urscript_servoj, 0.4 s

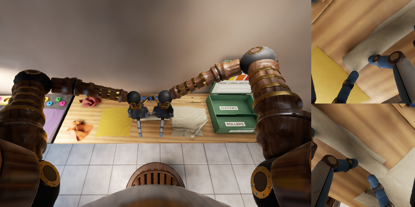R joints 25 88 -127 114 -116 58 16, 529 -52 57, 9 0 -100, -11 -99 -1, 40, tips 0 -30 179, 146 0 157, 0 30 179, -146 0 158. L joints 39 80 -123 117 -122 66 5, 528 119 51, 9 -1 -100, 10 -99 2, 39, tips 0 29 178, 146 0 157, 0 -29 179, -146 0 157. Torso joints 459. Base. Head 0 56. Camera 108 0 871, 56 0 -83, 0 -100 0
servoj([0.4292, 1.5309, -2.2252, 1.9963, -2.0264, 1.0116, 0.2782]) # right
rq_move(203) # right
set_thumb([0.000, -0.030, 0.179]) # right
set_index([0.146, 0.000, 0.157]) # right
set_middle([0.000, 0.030, 0.179]) # right
set_ring([-0.146, 0.000, 0.158]) # right
servoj([0.6872, 1.3919, -2.1506, 2.0481, -2.1316, 1.1468, 0.0828]) # left
rq_move(204) # left
set_thumb([0.000, 0.029, 0.178]) # left
set_index([0.146, 0.000, 0.157]) # left
set_middle([0.000, -0.029, 0.179]) # left
set_ring([-0.146, 0.000, 0.157]) # left
set_torso([0.459])
set_base([0.000, 0.000, 0.0000])
set_head([-0.0011, 0.9781])

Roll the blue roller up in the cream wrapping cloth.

servoj([0.4262, 1.5165, -2.2351, 1.9833, -2.0378, 1.0064, 0.2784]) # right
rq_move(202) # right
set_index([0.145, 0.000, 0.158]) # right
set_ring([-0.146, 0.001, 0.158]) # right
servoj([0.6776, 1.3881, -2.1536, 2.0363, -2.1269, 1.1521, 0.0822]) # left
rq_move(196) # left
set_thumb([0.000, 0.035, 0.181]) # left
set_index([0.145, 0.000, 0.158]) # left
set_ring([-0.146, 0.000, 0.158]) # left
